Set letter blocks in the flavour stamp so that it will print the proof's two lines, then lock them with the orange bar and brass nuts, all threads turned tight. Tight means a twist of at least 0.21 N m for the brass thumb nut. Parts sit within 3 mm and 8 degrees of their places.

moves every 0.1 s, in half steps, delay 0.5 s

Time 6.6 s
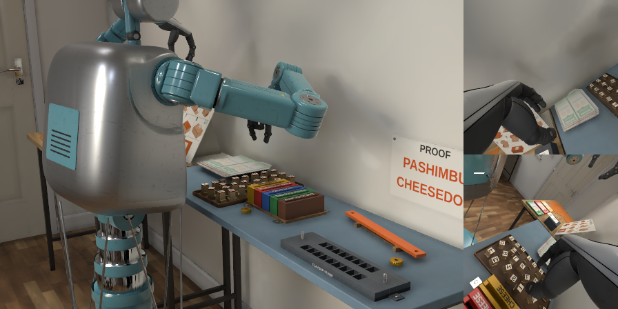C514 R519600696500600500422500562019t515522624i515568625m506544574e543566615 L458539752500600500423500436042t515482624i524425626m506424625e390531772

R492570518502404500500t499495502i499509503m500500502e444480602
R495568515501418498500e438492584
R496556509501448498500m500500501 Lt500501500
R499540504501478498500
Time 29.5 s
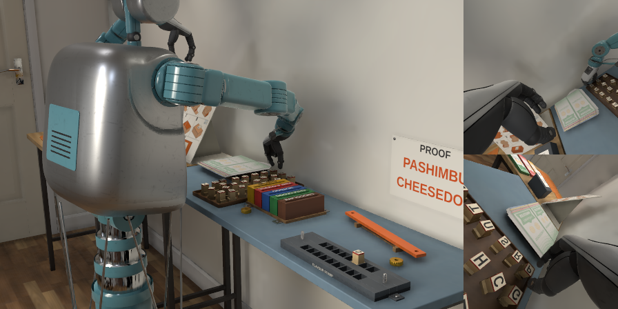C514 R536630743515598510446500584015t515526625i515568625m506543574e526560655 L458539752500600500423500436039t515481624i524426625m506426625e390532772

R498520500t500503500i500497500
R500510500t500506500i500495500
R500504500i500495500
Rt500505500i500494500
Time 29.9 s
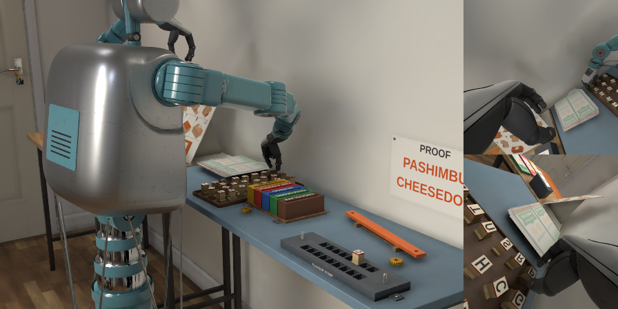C514 R534634743515598510445500584015t515526625i515568625m506543574e525562655 L458539752500600500423500436039t515481624i524426625m506426625e390532772

Rt500505500i500494500
Rt500503500i500496500
Rt501507498i501493498m500500499
Rt501513495i502487495m500500497
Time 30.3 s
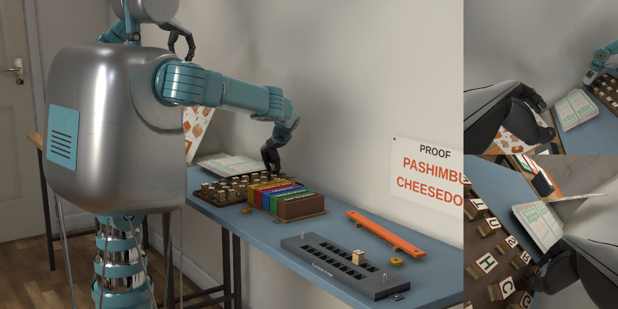C514 R533636743515598510446500584009t515530625i515564626m506543574e524564656 L458539752500600500423500436039t515481624i524426625m506426625e390532772

R500498500t502519493i503482493
R500486500m500500497
R500468500t502519493i503482493m500500497
R500442500m500500497e526452490
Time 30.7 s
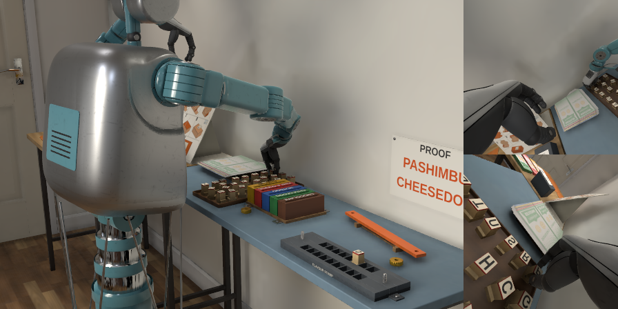C514 R533636743515598510446500584005t515532625i515562626m506544574e524564656 L458539752500600500423500436039t515481624i524426625m506426625e390532772

R503422497t502519494m500500497
R506430480498514500500
R507454461498528500500t502518494m500500497
R508478457500530500500
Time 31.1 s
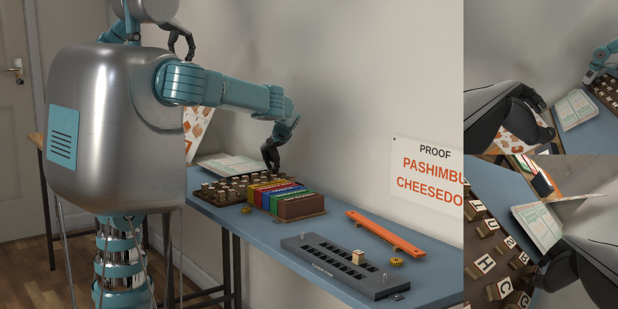C514 R533633743515598510445500584004t515533624i515560625m507544570e525562655 L458539752500600500423500436039t515481624i524426625m506426625e390532772

R506492466500524500500
R504500474498520500500m500500497
R505500476499518502500
R505500476500518502500e497452497
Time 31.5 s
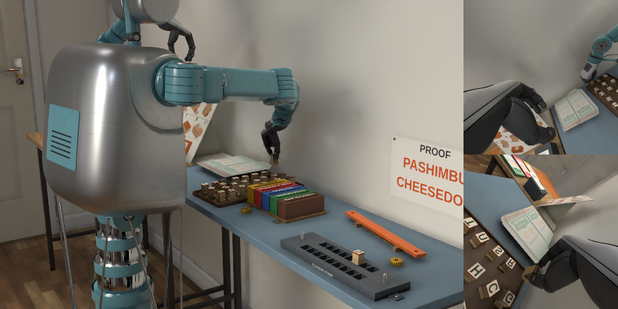C514 R534620740516598508454501589004t515533624i515560625m507544567e534548649 L458539752500600500423500436039t515481624i524426625m506426625e390532772

R504500474500518500500m500501499e491444504
R502500475498518499500e482442512
R503500477498518500500e474440519
R506498474500520500500e474446519
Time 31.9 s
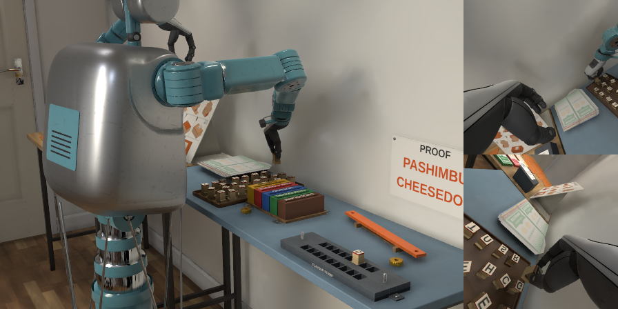C514 R536619733517598505468501595004t515533624i515560625m507544564e536539645 L458539752500600500423500436039t515481624i524426625m506426625e390532772

R508500471498520500500e488466503
R506502464498524500500e522502470
R509502453498536500500e550528433
R514498445502544500500e551534427
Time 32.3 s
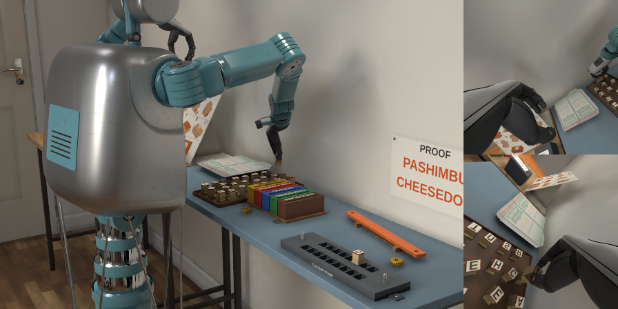C514 R537619728517598503481501598004t515533624i515560625m507545563e533527647 L458539752500600500423500436039t515481624i524426625m506426625e390532772

R517496443502546500500e540532433
R516498435500550500500e535538432
R521502407498570500500
R529500380498588500500
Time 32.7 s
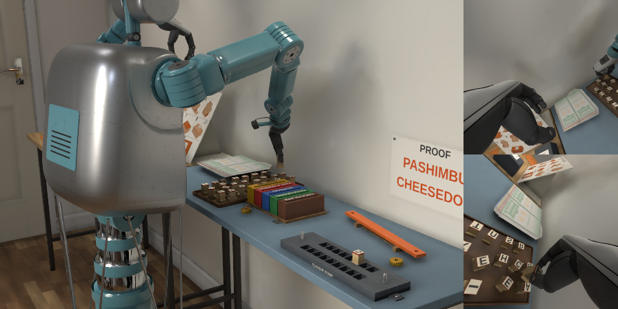C514 R538620720517598498499502600004t515533624i515560625m507545563e536526641 L458539752500600500423500436039t515481624i524426625m506426625e390532772

R533498367498596500500
R532500365496598501500e511506444
R532502365496598501500e507504451
R532502365496598501500e506504447
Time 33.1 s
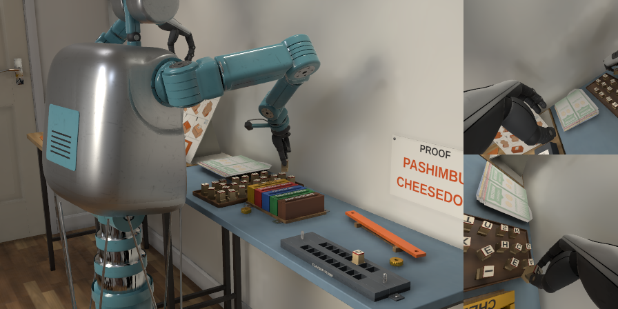C514 R542619705515599492539502592004t515533624i515560625m507545563e544533626 L458539752500600500423500436039t515481624i524426625m506426625e390532772

R532502363496598501500e505508441
R532500363496598501500e502506432
R532500363499598502500e497508427
R532502363499598502500e493510417
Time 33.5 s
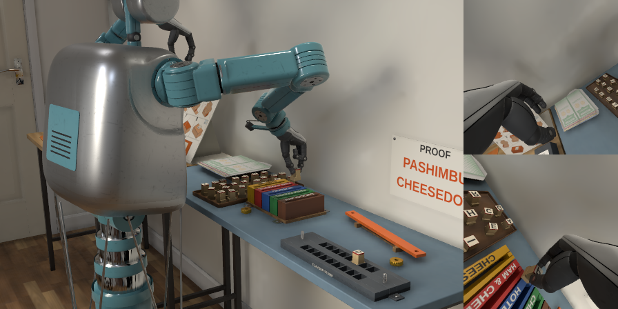C514 R548619677505599484589503546004t515533624i515560625m507545563e547535613 L458539752500600500423500436039t515481624i524426625m506426625e390532772

R533502361499598502500e486514413
R531502361499598502500e480512406
R531500361499598502500e473512410
R529502362499598502500e466516409
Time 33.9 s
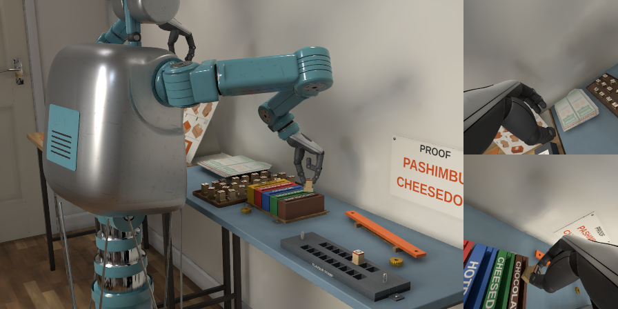C514 R554619648493599485597504478004t515533624i515560625m507545563e548537598 L458539752500600500423500436039t515481624i524426625m506426625e390532772

R529500362500598502500e461512415
R527502362500596500500e459516423
R530500364500596500500e460512433
R527502362500596500500
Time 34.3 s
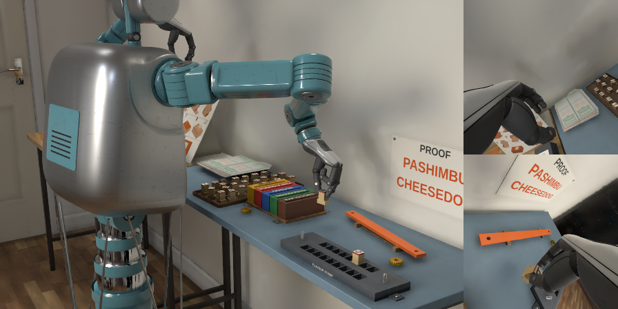C514 R562619617482598496552506415004t515533624i515560625m507545563e543540579 L458539752500600500423500436039t515481624i524426625m506426625e390532772

R527500362500596498500
R526500365500596498500
R527500368500594498500
R524502383500582498500
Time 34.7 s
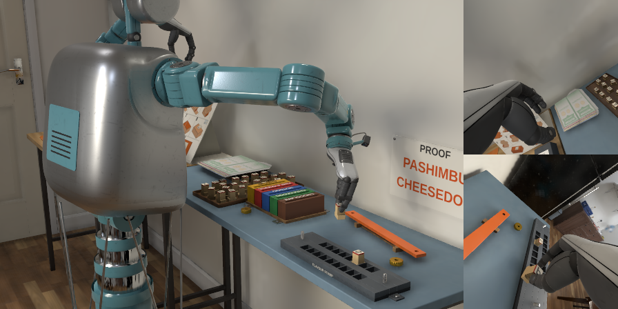C514 R567619592483598508493506400004t515533624i515560625m507545563e535542562 L458539752500600500423500436039t515481624i524426625m506426625e390532772

R516510420500556498500
R509520459500530498500
R505536485
R501546496498502500500
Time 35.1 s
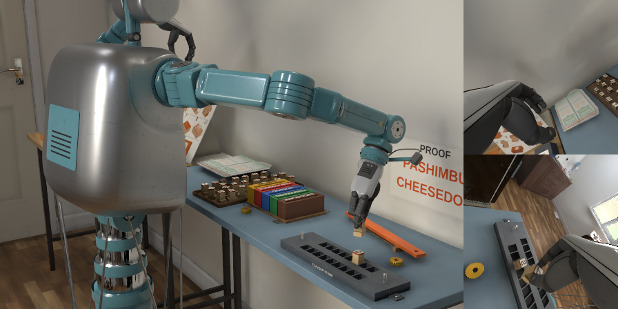C514 R573619564492598518430507429004t515533624i515560625m507545563e530545555 L458539752500600500423500436039t515481624i524426625m506426625e390532772

R500540500
R500526500
hold
hold
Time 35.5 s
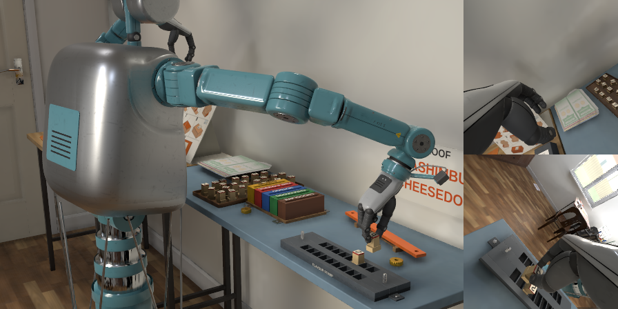C514 R575623552498598520413508451004t515533624i515560625m507545563e532546558 L458539752500600500423500436039t515481624i524426625m506426625e390532772

hold
R500508500
R500516502502502500500
R500518502
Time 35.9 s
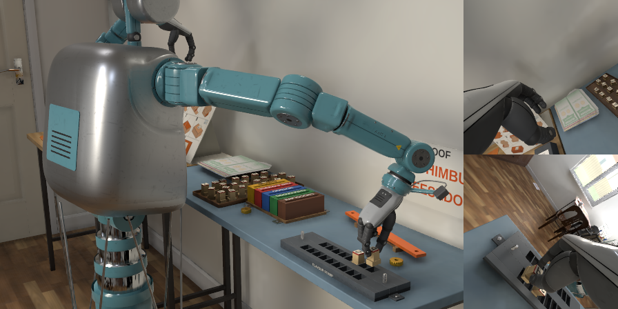C514 R575630552498598519413508451004t515533624i515560625m507545563e534548561 L458539752500600500423500436039t515481624i524426625m506426625e390532772

R500512500
R498506499
R495504497
R500506500494500510500
R507508503490500517500
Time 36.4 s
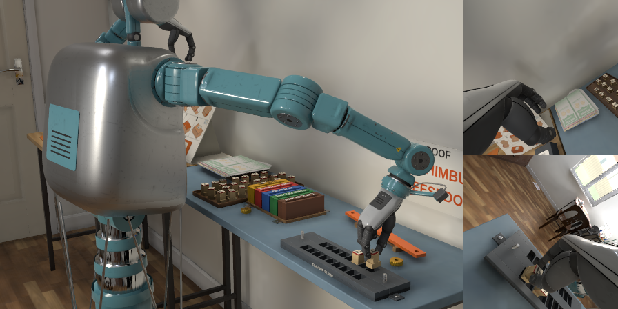C514 R575632553498598520413508451004t515533624i515560625m507545563e535550562 L458539752500600500423500436039t515481624i524426625m506426625e390532772

R507508504493500514500
R502504501497500505500
hold
hold
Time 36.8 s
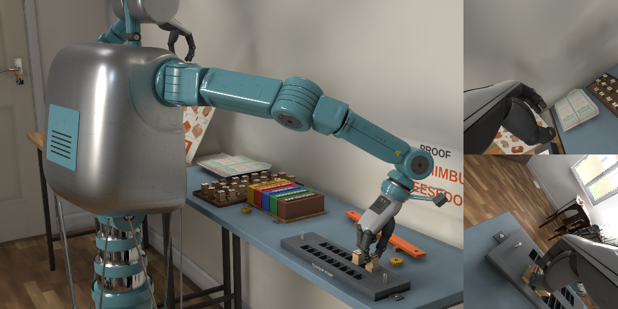C514 R575633552498598520413508451004t515533624i516560625m507545563e536551564 L458539752500600500423500436039t515481624i524426625m506426625e390532772

hold
R502504501499500502500
R502508501497500505500t501514496i502486496
Rt501505499i501495499
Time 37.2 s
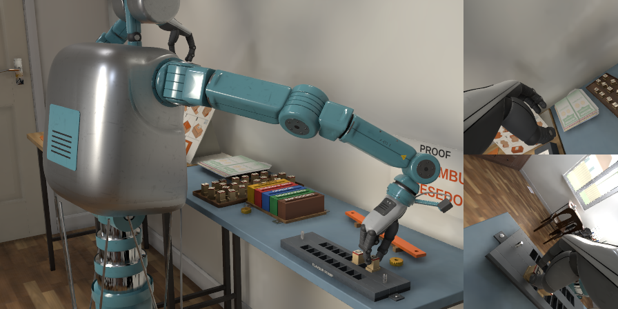C514 R576634553490598515413499451004t515533624i516560625m507545563e539555571 L458539752500600500423500436039t515481624i524426625m506426625e390532772

R500504502t500499500i500501500
Rt500499500
R500500500t500498500i500501500
Rt500498500i500502500
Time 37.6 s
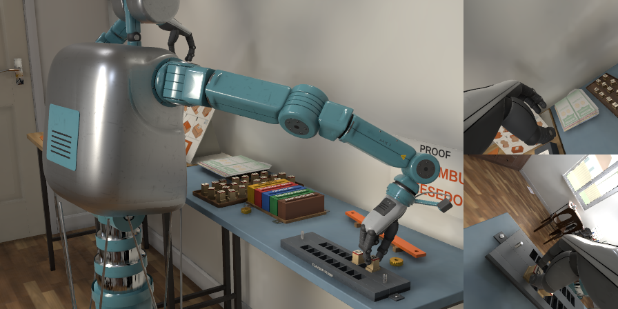C514 R576635553489598514413497451004t515533624i515561625m507545563e540558574 L458539752500600500423500436039t515481624i524426625m506426625e390532772

Rt500494500i500505500m500500502
Ri499506500m500501504
Ri499504500m500499506
Rt500499500i500501500m500497506
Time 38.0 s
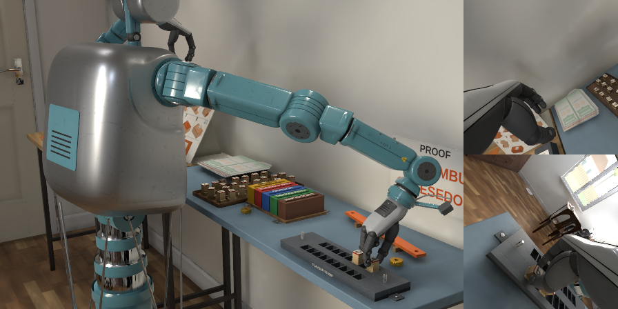C514 R576636553488598514413496451007t515531625i515562626m507545563e540559575 L458539752500600500423500436039t515481624i524426625m506426625e390532772

Rm499499506
Rm499500505
R500496500m500500502
R500482500m500500502
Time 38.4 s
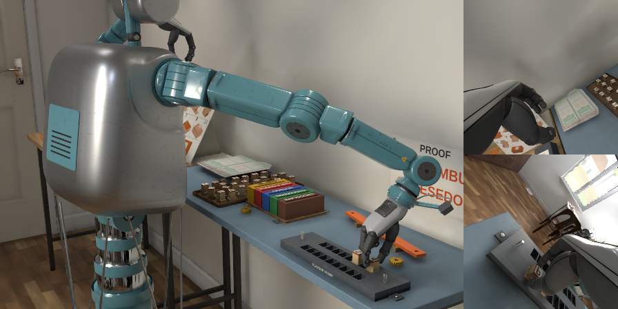C514 R576635553488598514413496451016t515526625i515568626m507545567e540559575 L458539752500600500423500436039t515481624i524426625m506426625e390532772

R498464500
R498446511500492500500
R497440523500480500500
R492458553500458500500
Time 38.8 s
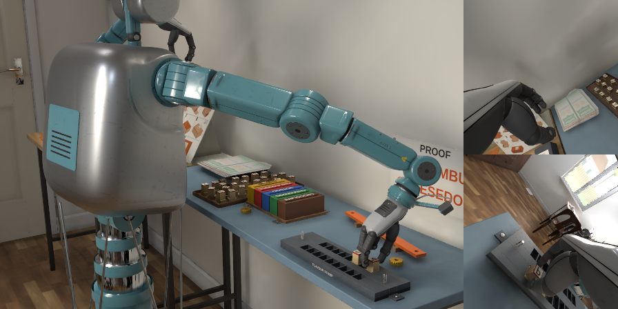C514 R576635553488598514413496451015t515526625i515568626m506543573e540558575 L458539752500600500423500436039t515481624i524426625m506426625e390532772

R488484581500438500500
R487498602502422501500
R483502619502406501500
R480502634502396500500
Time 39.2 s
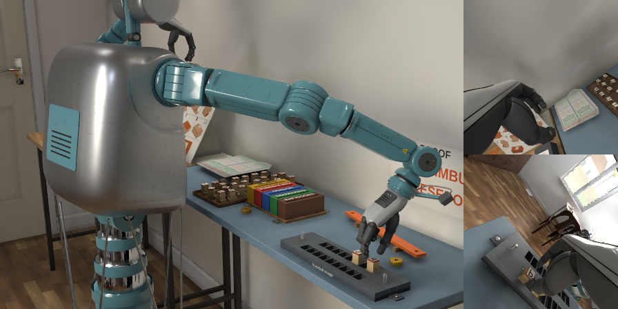C514 R576627554488598513415496448015t515526625i515568626m506543574e538549567 L458539752500600500423500436039t515481624i524426625m506426625e390532772

R478502641502392500500
R477502639500392502500e528488551
R477502637500392502500e531484561
R477500637502392501500
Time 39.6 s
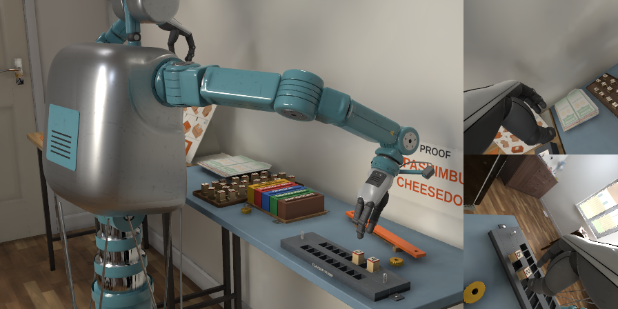C514 R573623574483598505456497410015t515526625i515568626m506543574e536545564 L458539752500600500423500436039t515481624i524426625m506426625e390532772

R475502637502392501500
R477502637502392501500
R476502635502392501500
R476502635502392501500
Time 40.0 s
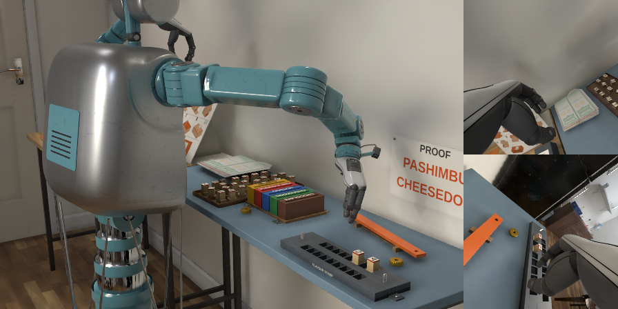C514 R569624599484598492524496403015t515526625i515568626m506543574e542542574 L458539752500600500423500436039t515481624i524426625m506426625e390532772

R476502635500392502500e509512539
R476502635500392502500
R478502633502392501500
R478500633502390501500e504490534
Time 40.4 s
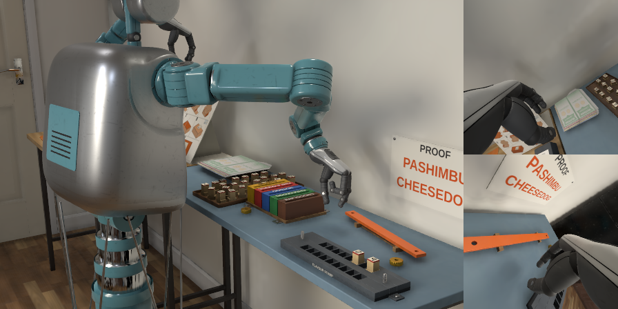C514 R564624628493598483586497449015t515526625i515568626m506543574e546542587 L458539752500600500423500436039t515481624i524426625m506426625e390532772

R480500632500390502500e503484540
R482502632500392502500e502482551
R482502632500392502500e501492555
R484500617500404502500
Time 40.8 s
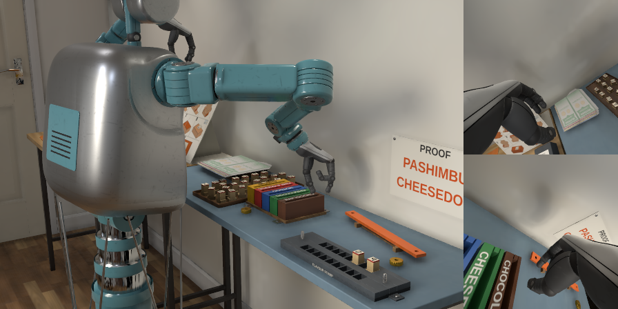C514 R559624656506598482597499525015t515526625i515568626m506543574e548543596 L458539752500600500423500436039t515481624i524426625m506426625e390532772

R492498580502434501500
R499498548504462501500
R499500531502474501500
R499500529500476502500
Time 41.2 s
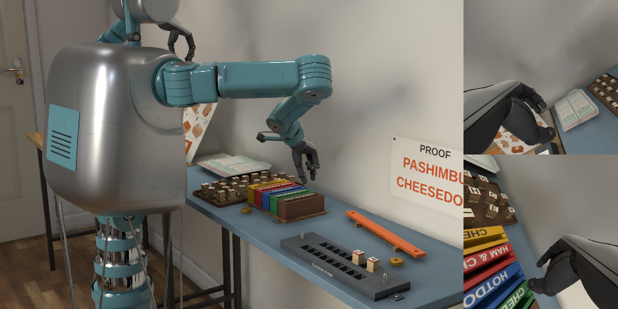C514 R554624684516598490550500586015t515526625i515568626m506543574e548540607 L458539752500600500423500436039t515481624i524426625m506426625e390532772

R497498531500476502500
R495500530500476502500
R499500531500476500500e483478549
R500498533501476498500e494510526
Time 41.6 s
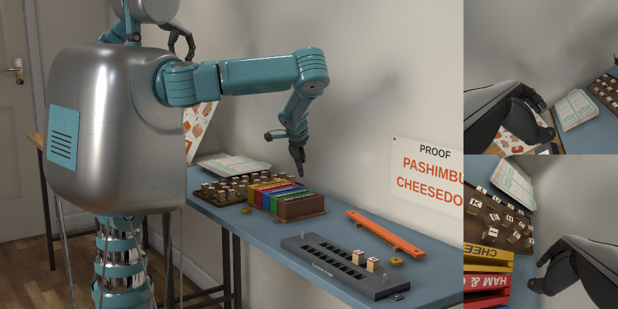C514 R552625700518598499508500600015t515526625i515568626m506543574e547537617 L458539752500600500423500436039t515481624i524426625m506426625e390532772

R496504542500468498500e506562501
R493510549500458500500e506596499
R492512553500454500500
R493512551500456500500
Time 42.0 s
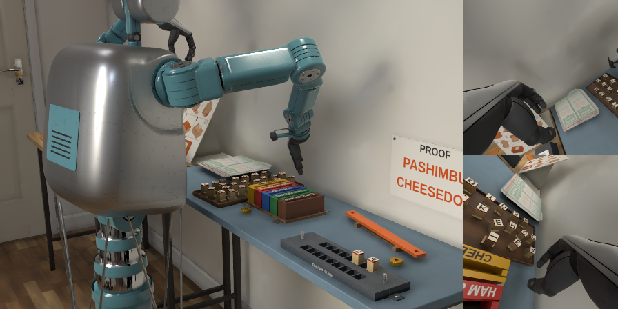C514 R551624706517599502490500599015t515526625i515568626m506543574e544531627 L458539752500600500423500436039t515481624i524426625m506426625e390532772

R494520534500468500500
R496528517502484500500
R499520504502494500500
hold
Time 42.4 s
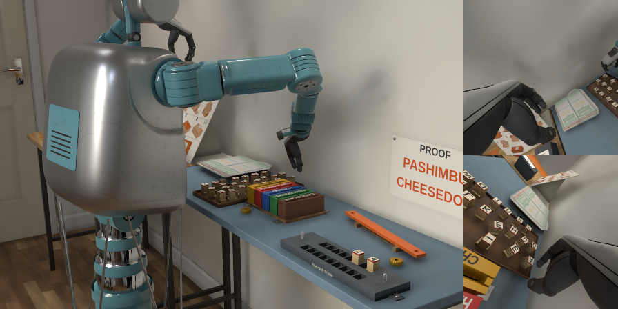C514 R550625716516598506466500594015t515526625i515568626m506543574e544547629 L458539752500600500423500436039t515481624i524426625m506426625e390532772

hold
hold
R495502503
R489506505
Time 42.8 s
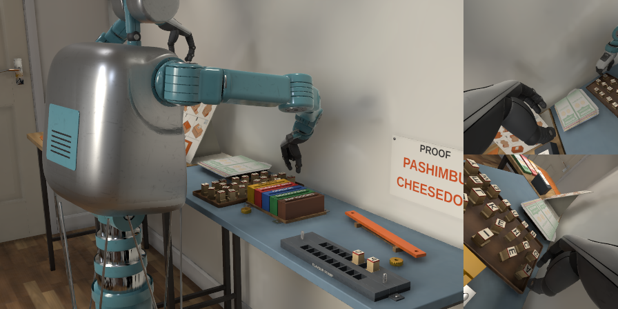C514 R549630722515599509449500586015t515526625i515568626m506543574e541556634 L458539752500600500423500436039t515481624i524426625m506426625e390532772

R488518503
R494530501
R498530500
R498522500t500504500i500495500
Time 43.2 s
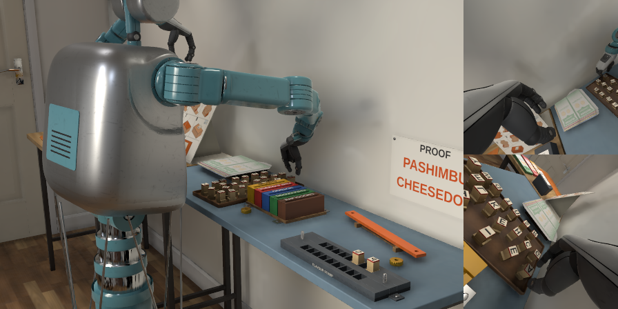C514 R548630722515598509449500586015t515526625i515568626m506543574e541556635 L458539752500600500423500436039t515481624i524426625m506426625e390532772

Rt500506500i500493500
R500504500t500506500i500493500
Rt500505500i500493500
Rt500505500i501493500
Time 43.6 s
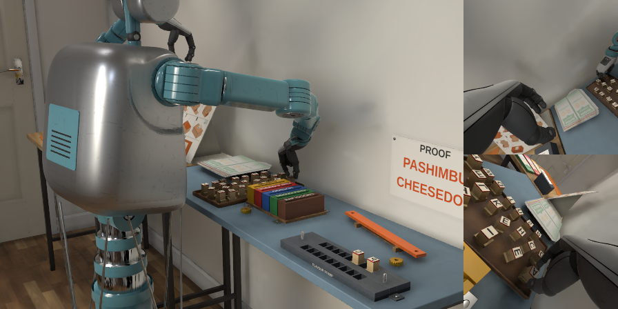C514 R547635723515598509449500586015t515526625i515568626m506543574e539559636 L458539752500600500423500436039t515481624i524426625m506426625e390532772

Rt500507498i501492497
Rt501513495i502486494m500500497
Rt502520493i503481492
R500498500i503482493m500500497
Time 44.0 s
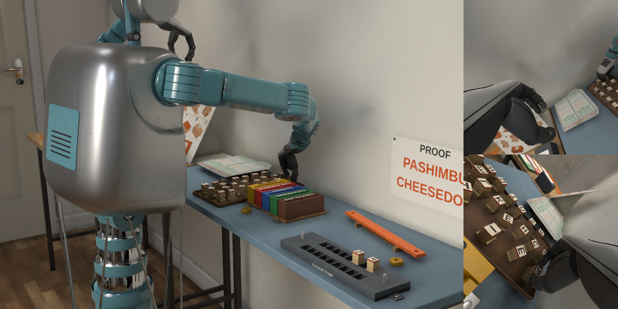C514 R547637723515598509449500586007t515531625i515562626m506543574e539560636 L458539752500600500423500436039t515481624i524426625m506426625e390532772

R500484500m500500497
R500466500m500500497
R500440500m500500497e515452492
R501422496500504500500
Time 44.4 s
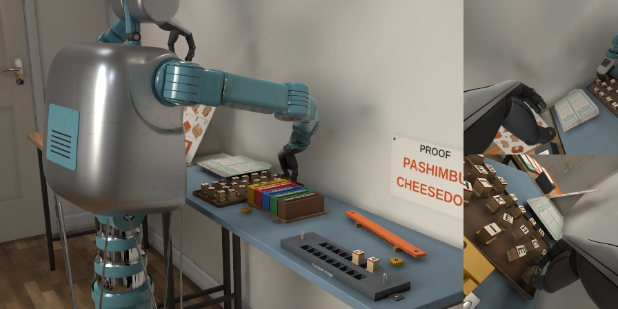C514 R547637723515598509449500586005t515532624i516559625m506544572e539560636 L458539752500600500423500436039t515481624i524426625m506426625e390532772

R505430476498520499500m500500497
R506454457498536500500
R506480455500538500500
R504494464500530500500m500500497
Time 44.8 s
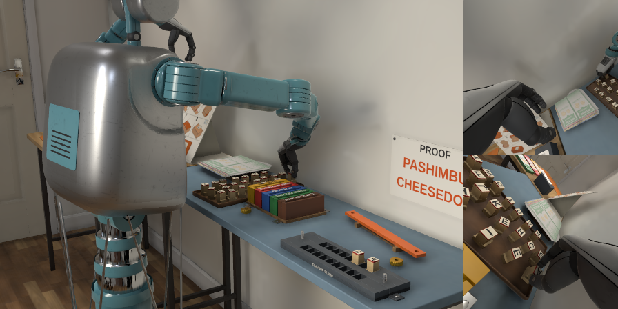C514 R547628723515598509449500586005t515532624i516559625m506544568e541555635 L458539752500600500423500436039t515481624i524426625m506426625e390532772

R503500470499526502500e494440499
R504500474499524502500e487438513
R506500472498524500500m500501498e482440521
R503500470498524500500e486452509
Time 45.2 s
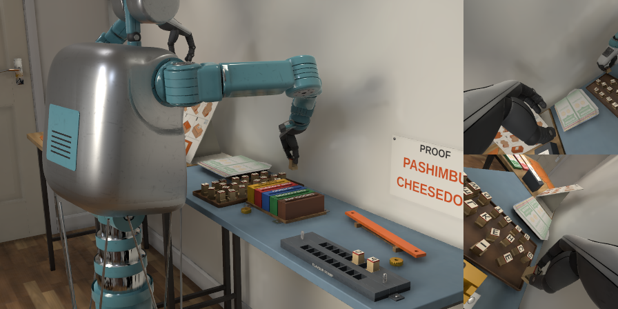C514 R548619716517598506467500594005t515532624i516559625m506544566e544539628 L458539752500600500423500436039t515481624i524426625m506426625e390532772

R501500469498524500500e502482481
R501502471500526500500e517514457
R506500472500526500500e523534447
R509500451500544500500e526550426
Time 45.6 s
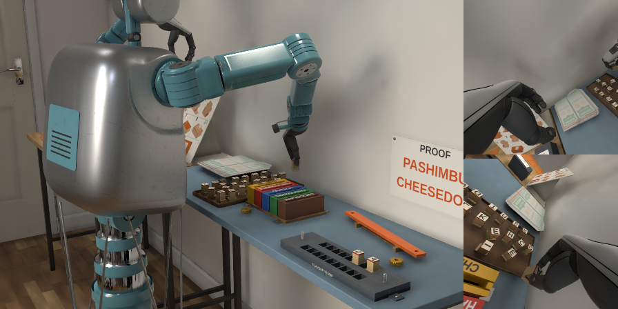C514 R549619709518598501486501599005t515532624i516559625m506545563e542527629 L458539752500600500423500436039t515481624i524426625m506426625e390532772

R513502415498572500500e526564399
R521498388500596500500e516558402
R526496373500608500500e506538419
R526498366498612500500e500520438
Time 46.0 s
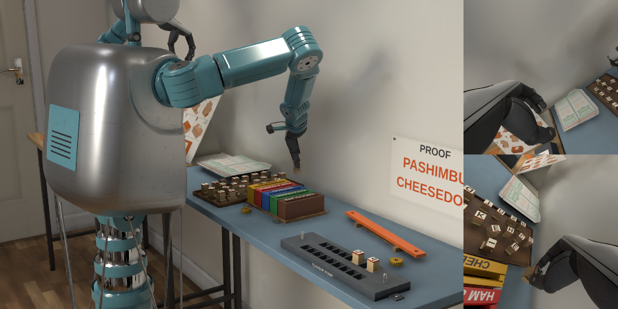C514 R550619703517598498501501600005t515532624i516559625m506545562e544528622 L458539752500600500423500436039t515481624i524426625m506426625e390532772

R525502363496614501500e497512453
R525502363496616501500e496510458
R525500361496616501500e494510458
R522502359497616503500e492510448
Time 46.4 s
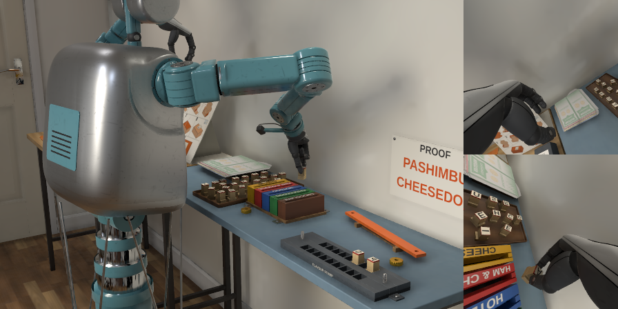C514 R553619682512599489560502580005t515532624i516559625m506545562e548539603 L458539751500600500423500436039t515481624i524426625m506426625e390532772

R524502359497616503500e488508441
R524502357499616502500e483504434
R522502357499616502500
R522500357499616502500
